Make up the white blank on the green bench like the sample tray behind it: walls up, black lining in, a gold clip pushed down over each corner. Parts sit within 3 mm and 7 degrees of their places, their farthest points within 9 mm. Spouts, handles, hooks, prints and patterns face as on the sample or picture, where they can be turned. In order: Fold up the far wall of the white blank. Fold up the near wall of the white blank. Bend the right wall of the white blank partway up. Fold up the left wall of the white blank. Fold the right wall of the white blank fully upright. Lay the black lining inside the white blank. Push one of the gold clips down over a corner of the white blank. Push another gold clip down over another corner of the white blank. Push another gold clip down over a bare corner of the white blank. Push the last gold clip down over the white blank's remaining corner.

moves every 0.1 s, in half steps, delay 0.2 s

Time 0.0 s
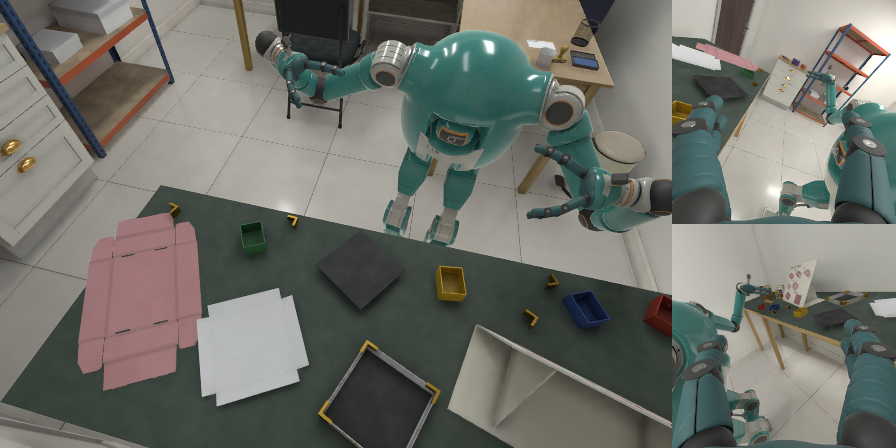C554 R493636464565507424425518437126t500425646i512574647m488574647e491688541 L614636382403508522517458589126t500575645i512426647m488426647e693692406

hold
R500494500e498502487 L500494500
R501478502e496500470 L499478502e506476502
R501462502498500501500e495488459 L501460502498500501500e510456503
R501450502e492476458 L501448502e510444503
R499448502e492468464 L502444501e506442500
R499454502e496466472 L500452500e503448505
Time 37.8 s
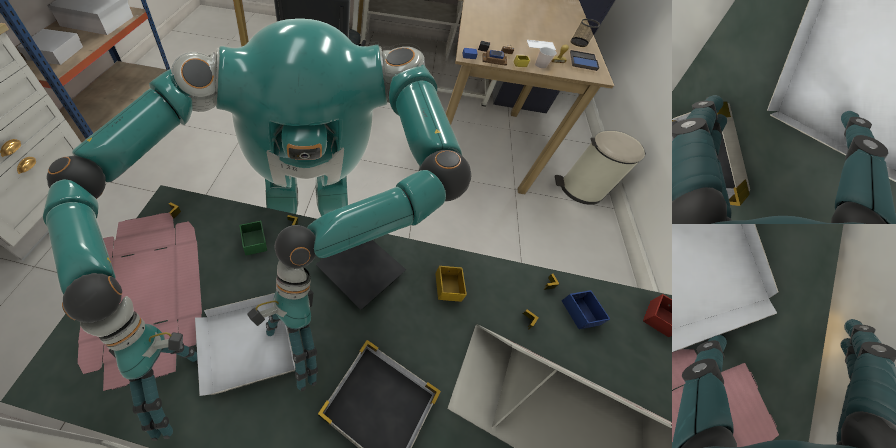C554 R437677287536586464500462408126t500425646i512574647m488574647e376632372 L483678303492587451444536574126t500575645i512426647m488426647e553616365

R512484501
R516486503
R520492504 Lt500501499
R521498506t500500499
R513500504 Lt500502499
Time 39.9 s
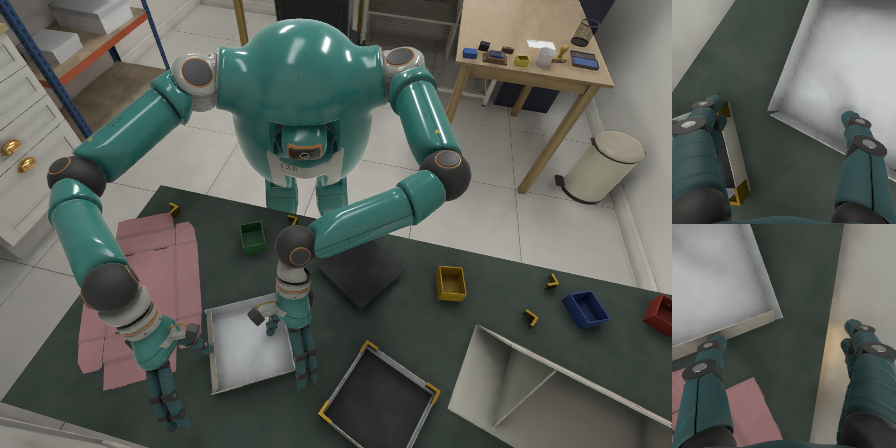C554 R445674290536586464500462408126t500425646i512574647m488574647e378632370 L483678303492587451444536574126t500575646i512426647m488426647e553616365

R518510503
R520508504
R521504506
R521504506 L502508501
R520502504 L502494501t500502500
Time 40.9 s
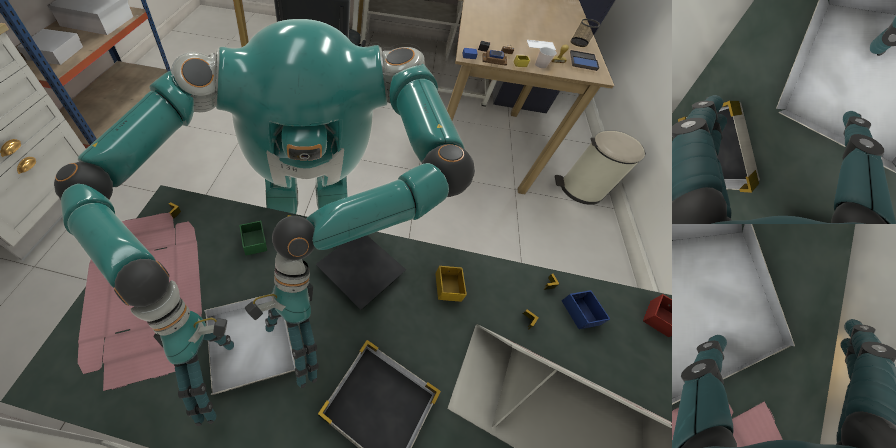C554 R454673292536586464500461408126t500425646i512574647m488574647e381632368 L483669303493587450444538574126t500576645i512426647m488426647e553611365

R500486500
R500498500
hold
hold
hold
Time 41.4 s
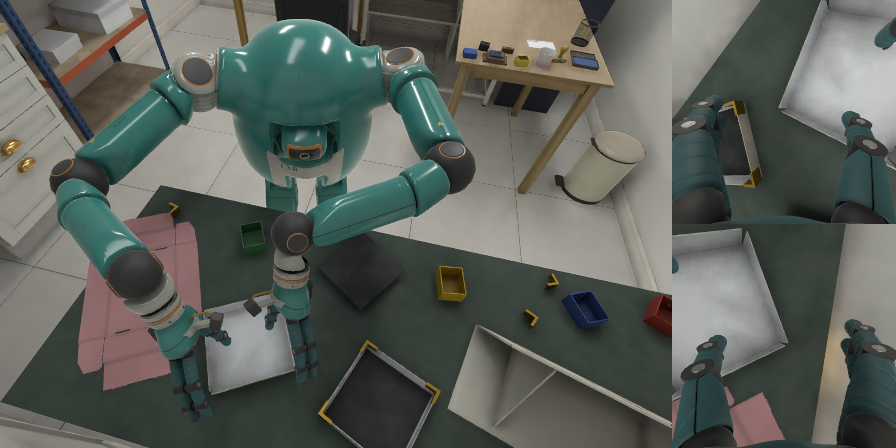C554 R453669292536586464500461408126t500425646i512574647m488574647e381630368 L483669303493586450445538574126t500575645i512426647m488426647e553611365

Rt500496498i500504498m500504498
Rt500488493i500512494m500512494
Rt500479486i500521487m500521487
Rt500478483i500524484m500524484
Rt500484486
Rt500492492
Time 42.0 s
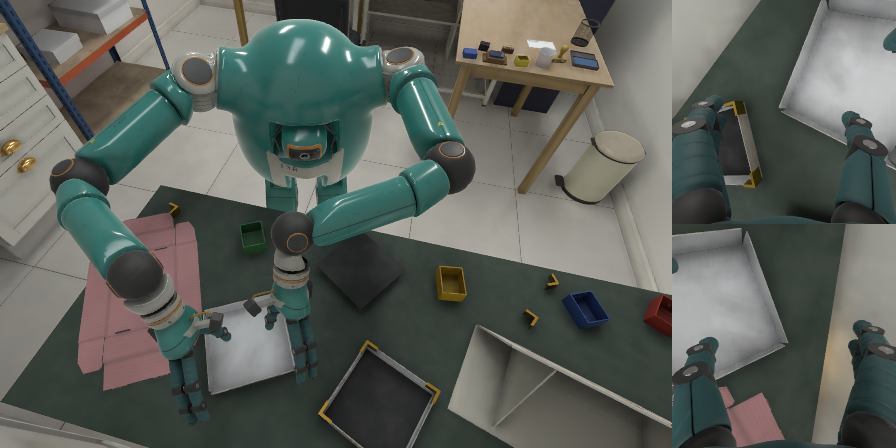C554 R454669292536586464500461408126t500410636i512589639m488589639e381630368 L483669303493586450445538574126t500575645i512426647m488426647e553611365

Ri500504497m500504497
hold
Lt500497500i500503500m500503500
L515498500499498502500t500489500i500511500m500511500
L532494499501496504500t500488500i500512500m500512500
L552492501502494507500t500489500i500511500m500511500
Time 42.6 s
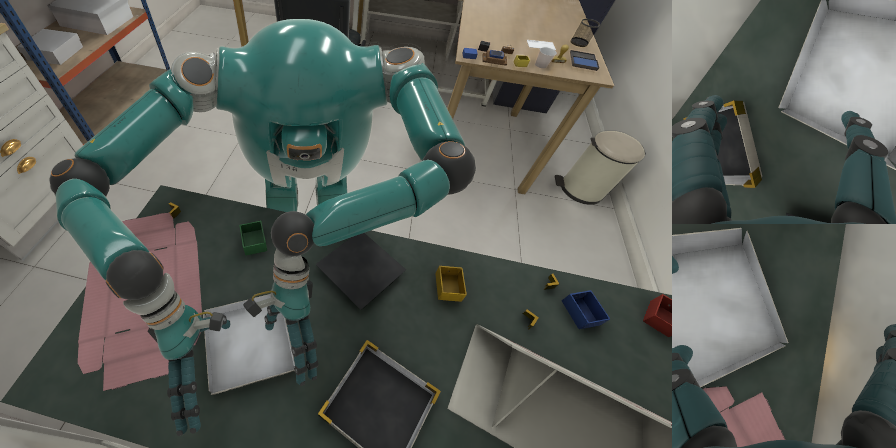C554 R453669292536586464500461408126t500399626i512603628m488603628e381630368 L483669303493586450444538574126t500573646i512428647m488428647e555611365

R502500501t500502502i500497502m500497502 L565490507502492509500t500492500i500511500m500511500
R514496510498498506500t500505505i500494504m500494504 L571488513502488509500t500494500i500511500m500511500
R529488523497494516500 L570486517502488509500t500495500i500511500m500511500
R550482542496492522500t500505505i500495503m500495503 L568486522503486511500t500494500i500511500m500511500
R570480560493488525500t500505504i500495502m500495502 L567488528503482511500t500493500i500511500m500511500
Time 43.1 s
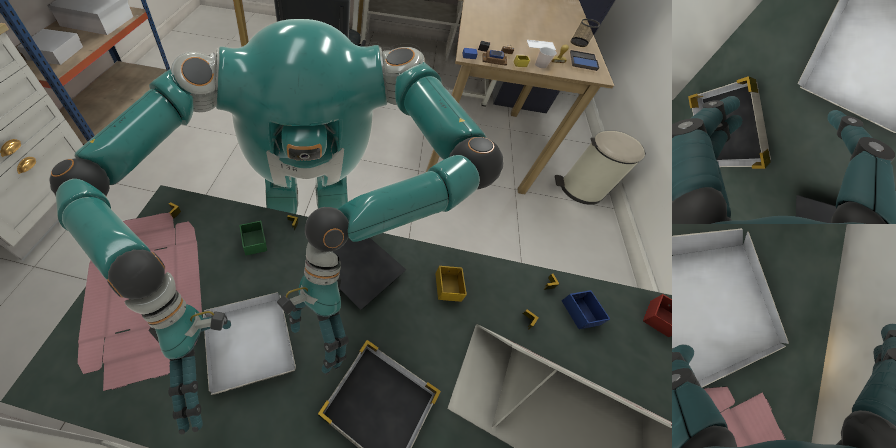C554 R455668294533587464503461408126t500402629i512598631m488598631e383629367 L499666305491586450436533569093t500557646i512447647m488447647e572610370

R578482567491486522500t500502501i500500499m500500499 L566490532503480511500t500492500i500511500m500511500e561486533
R580484569491486516500t500507505i500496503m500496503 L563490535503480509500t500491500i500512500m500512500
R580490569493486510500t500502501i500498501m500498501e544502480 L562494537503480509500t500491500i500512500m500512500
R580494569496484505500t500505503i500495503m500495503 L563498535504478507500t500491500i500512500m500512500
R580496569499482504500t500498499i500499500m500499500 L566498532503478505500t500491500i500513500m500513500
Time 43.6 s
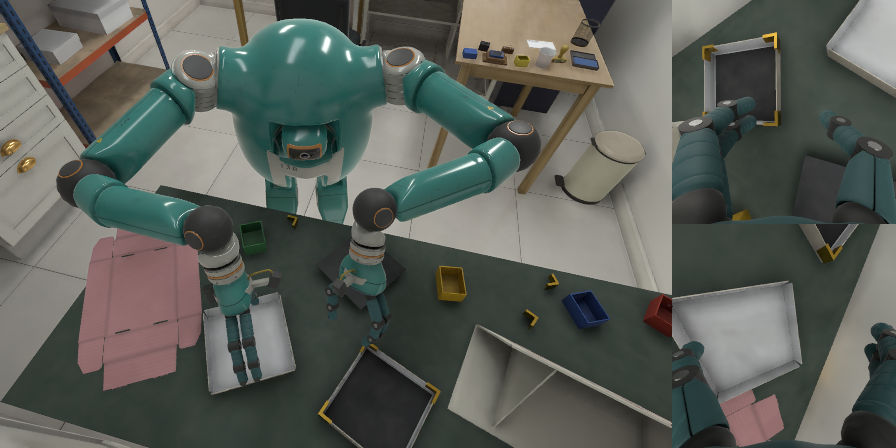C554 R474663311522589459521455413126t500409634i512593634m488593634e393625361 L517663314491586450422525557065t500546646i512464647m488464647e589607380

R580498569499482502500i500501499m500501499 L566500530503478503500t500489500i500513500m500513500
R580504569502484501500 L567502526503478503500t500488500i500506500m500506500
R580506567504484499500t500499499 L567506522504480501500t500488500i500506500m500506500
R578508567508482502500 L568508518502482499500t500487500
R578512567513482506500 L570508517502482499500t500497499i500504499m500504499
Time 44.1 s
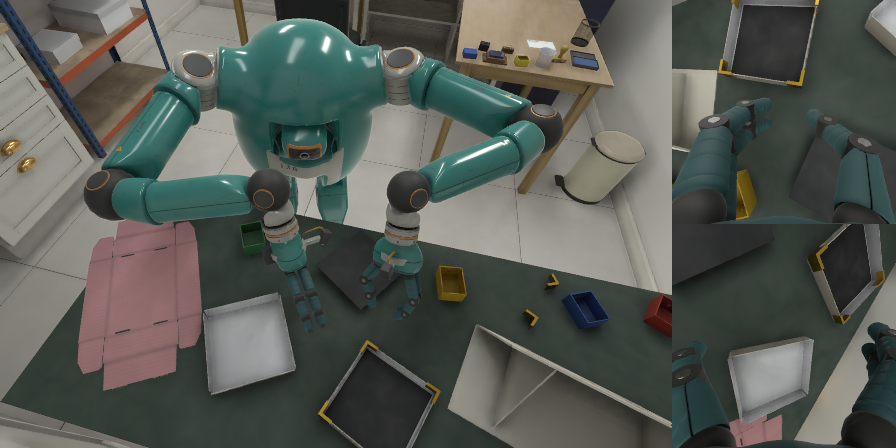C554 R496663331526589462535455418126t500407634i512592635m488592635e408626356 L536663322497587451411520540033t500530646i512480647m488480647e602606391

R580516567516482509500 L571508513502482499500t500490496i500509497m500509497
R580520567519482514500 L571508508503482497500t500497500i500501500m500501500
R574522561520482518500 L569510506503484497500t500492498i500504498m500504498
R567524555523484521500e600502509 L572510505502486499500t500488496i500507497m500507497
R561526547522484523500 L572508503501486498500t500500501i500496501m500496501
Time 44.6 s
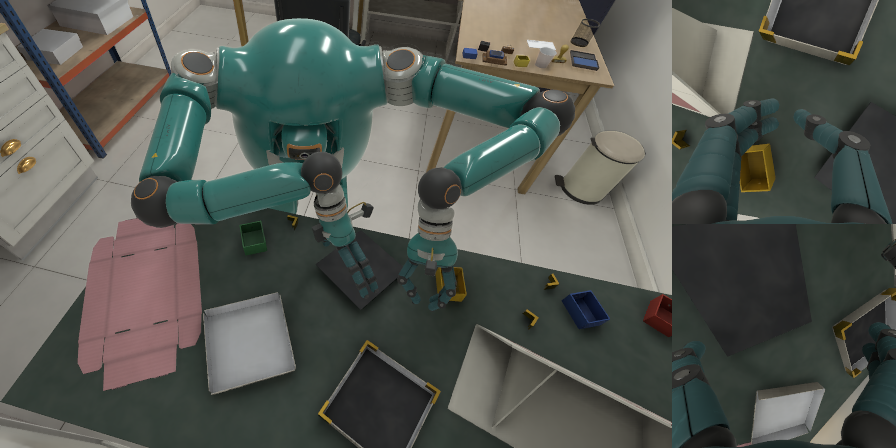C554 R515667349523594476551467420126t500407633i512592635m488592635e427626354 L553665326506588453406520526014t500519644i512487646m488487646e608605399

R555524541522486523500 L573510501501486498500i500494502m500494502e518490532
R539520530519490520500 L571510500502486499500
R523516519513492514500 L571510500502488499500t500503501
R512508510507496506500 L572510496501488498500
L570510496500488500500
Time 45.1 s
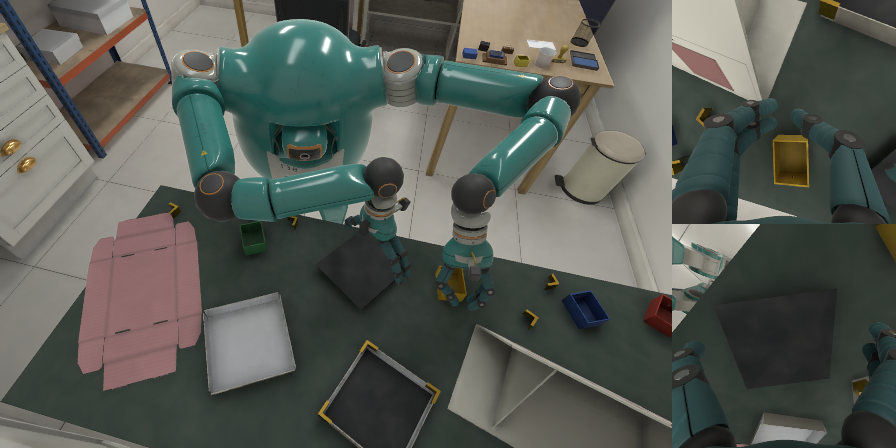C554 R530674363502600499566498425126t500407633i512592635m488592635e454626359 L575668327514589456403521513016t500517645i512484646m488484646e615604410

R500500500 L570512496502488501500
L571510494502490501500
L573510494502490501500
L571510494500490500500
L573512492500490500500
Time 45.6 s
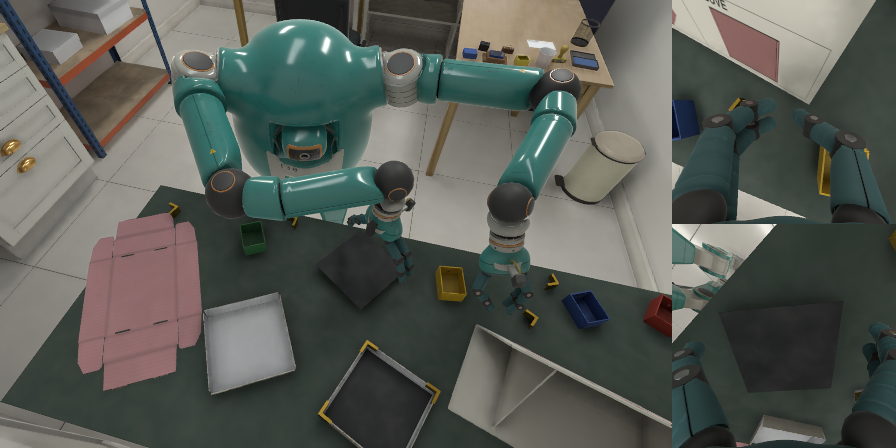C554 R531675364500600500567500426126t500407633i512592635m488592635e455626360 L595671327518589459402521502017t500518645i512483646m488483646e617604416

L571512492502492501500
L556508494502494501500
L539506495499494502500e500498500
L522502496e499492502
L509500498e499496498
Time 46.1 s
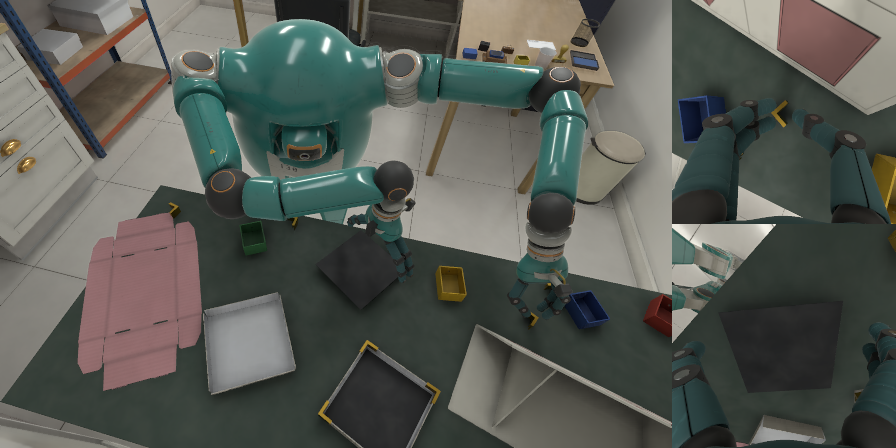C554 R531675364500600500567500426126t500407633i512592635m488592635e455626360 L613673325521590462402520495017t500518645i512483646m488483646e618604418

hold
hold
hold
hold
hold
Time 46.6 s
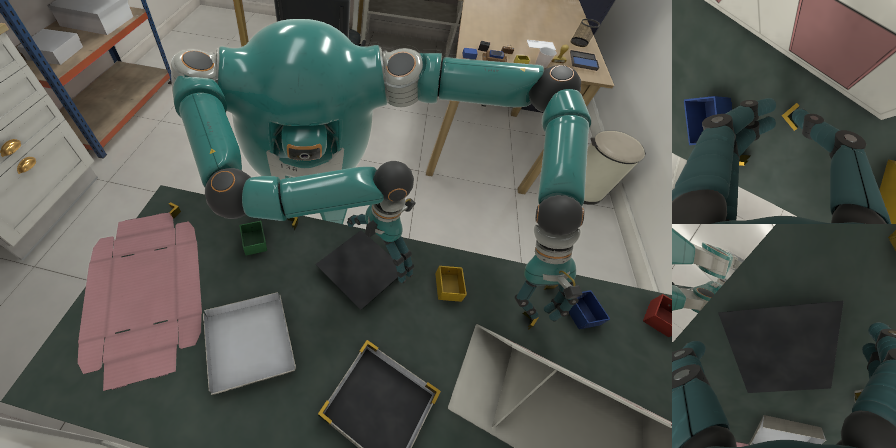C554 R531675364500600500567500426126t500407633i512592635m488592635e455626360 L615674325521590462402520494017t500518645i512483646m488483646e618604418

R500498500
hold
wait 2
R499510504500496500500 L497510503
R500520506499492502500 L496520505
R500532506 L497532503500498500500
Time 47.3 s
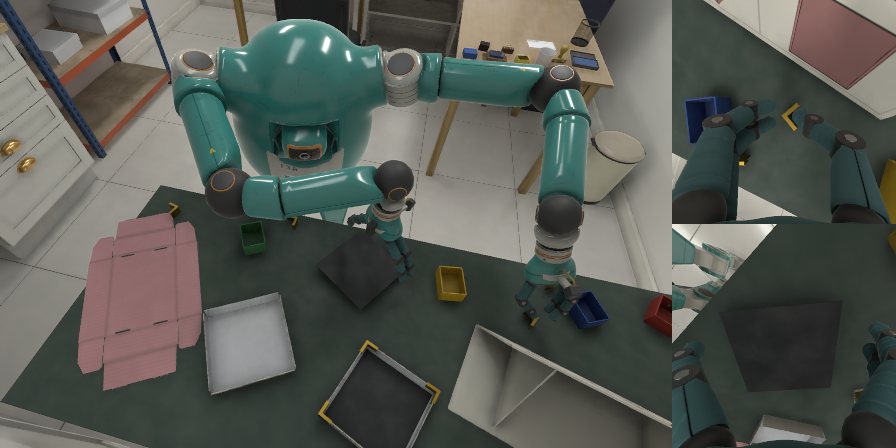C554 R531675364500600500568500426126t500407633i512592635m488592635e455626360 L615674325521590462402520494017t500518645i512483646m488483646e618604418

R499538504500496500500t500503503i500496504m500496504 L499536502t500496500i500503500m500503500
R499534502t500504503i500495504m500495504 L499532502t500495500i500504500m500504500
R499522502t500505504i500495504m500495504 L499522502t500495500i500504500m500504500
R499512502t500505504i500494504m500494504 Lt500495500i500504500m500504500
Rt500505503i500494504m500494504 Lt500495500i500504500m500504500
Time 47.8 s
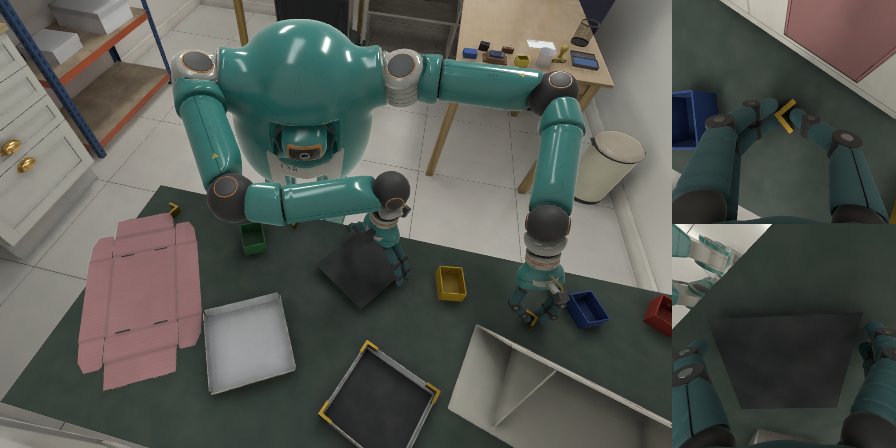C554 R530683365500600500570500429126t500411636i512588638m488588638e455630361 L614682326521590462402520493010t500514645i512486646m488486646e618607417

Rt500506504i500494504m500494504 L500500500t500495500i500504500m500504500
Rt500505503i500495503m500495503 Lt500495500i500505500m500505500
Rt500503501i500497501m500497501 Lt500501500i500501500m500505500
Rt500509504i500493503m500492503 Lt500497499i500503499m500502499
Rt500516507i500488505m500487505 Lt500490495i500507497m500506497
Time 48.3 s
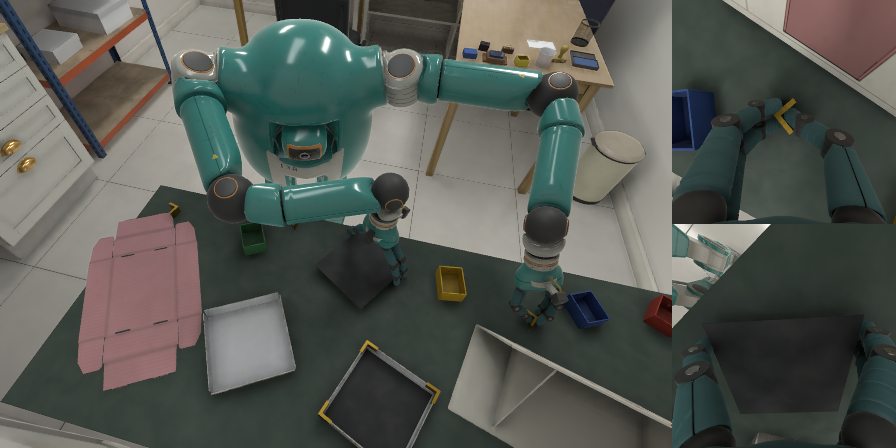C554 R530684365500600500570500429126t500415639i512583641m488583641e455630361 L615683326521590462402520493001t500509646i512490647m488491647e618607417

Rt500517507i500487505m500487505 Lt500483492i500511495m500509495
Rt500517507i500487505 Lt500483491i500513494m500511494
R500500500m500487505 Lm500512494
R500496500 L501494498
R500488500 L501486498t500486493
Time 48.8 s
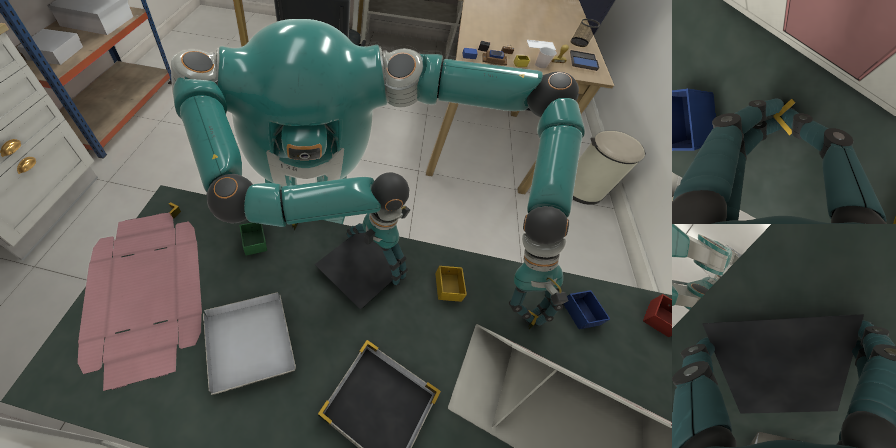C554 R530683365500600500570500429126t500416640i512582642m488582641e455630361 L615683326521590462402520493000t500506644i512491646m488492646e618607417

R502476501 L500476500
R502466501 L499466502
R500458500 L500458500
R500454500 L500454500
R500460500 L500462500
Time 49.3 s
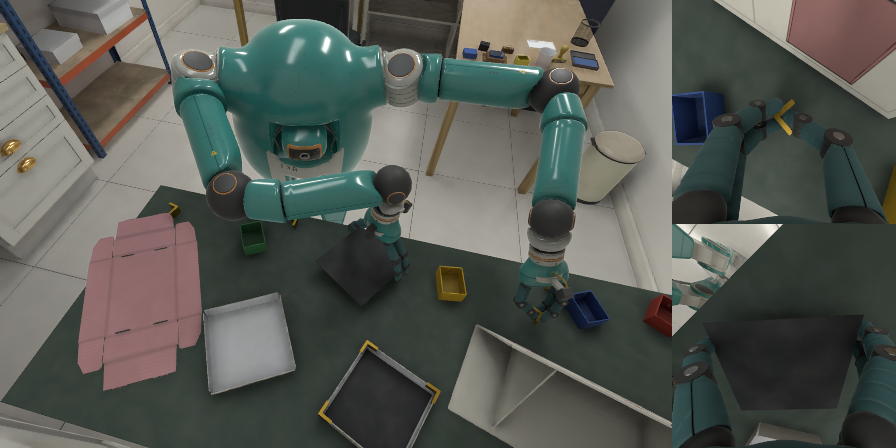C554 R530676365500600500570500429126t500416640i512582642m488582642e455626360 L615675326521590462402520493000t500506645i512492646m488492646e618604419

R500472500 L500472500
R500486500 L500486500
hold
hold
R495494494495506496500
